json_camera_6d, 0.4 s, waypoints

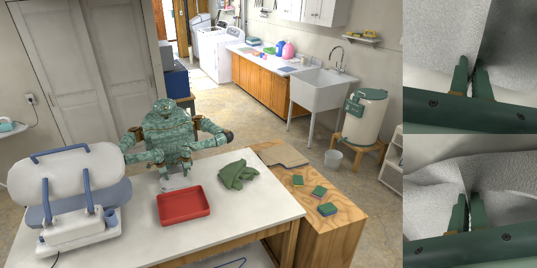R -235 302 1765, 25 81 53, -25 -47 84, 5. L -113 280 1785, -9 88 47, -26 -48 84, 8. Base. Camera 1162, -8 -86 -51
{"right": {"position": [-0.235, 0.302, 1.765], "rotation": [-0.936, 0.341, -0.086, -0.250, -0.474, 0.844], "gripper": 0.005}, "left": {"position": [-0.113, 0.280, 1.785], "rotation": [-0.963, 0.048, -0.265, -0.256, -0.475, 0.842], "gripper": 0.008}, "base": [0.000, 0.000, 0.000]}

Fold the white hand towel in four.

{"right": {"position": [-0.235, 0.305, 1.767], "rotation": [-0.939, 0.334, -0.082, -0.246, -0.486, 0.839], "gripper": 0.030}, "left": {"position": [-0.114, 0.283, 1.786], "rotation": [-0.964, 0.051, -0.259, -0.251, -0.480, 0.841], "gripper": 0.030}, "base": [0.000, 0.000, 0.000]}
